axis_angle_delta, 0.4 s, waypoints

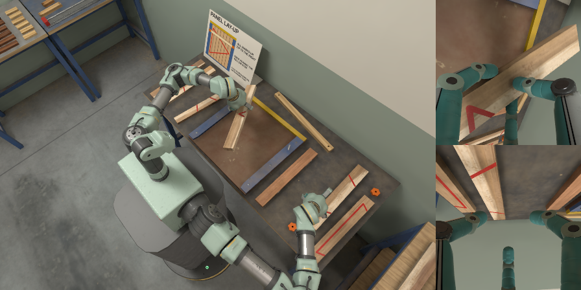R 484 -411 994, 68 4 -73, 36 85 38, 66, tips 0 -41 146, 35 21 147, -35 20 147. L 539 121 1079, 42 -1 -91, 69 65 31, 34, tips 0 15 140, 30 -7 145, -27 -10 145. Base. Camera -11 -448 2163, 26 40 -88, 75 -66 -8

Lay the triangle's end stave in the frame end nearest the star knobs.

right position: -0.2 -1.1 -0.7; rotation: -0.99 0.09 -0.11 2.8; gripper: 6.6; thumb: 0.0 0.0 0.0; index: 0.1 0.1 0.0; middle: 0.0 0.0 0.0
left position: -2.6 -0.6 -3.2; rotation: -0.01 0.26 0.97 32.7; gripper: 2.0; thumb: 0.0 -0.1 0.0; index: -2.6 0.4 -1.0; middle: 2.2 0.7 -0.9
base: 0.0 0.0 0.0
